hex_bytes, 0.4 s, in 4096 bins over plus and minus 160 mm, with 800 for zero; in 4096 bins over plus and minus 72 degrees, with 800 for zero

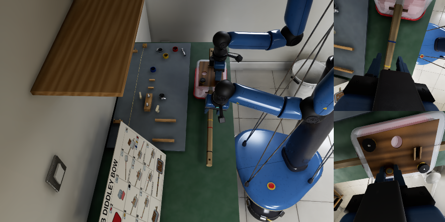R 173 1055 986, 0 100 0, 10 0 99, 25. L 123 1051 771, -14 95 28, 98 17 -9, 44. Base. Camera 1142, -6 80 59, 100 8 0

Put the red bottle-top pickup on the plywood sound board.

8057FF828800800800C45800800800800800800877800800800
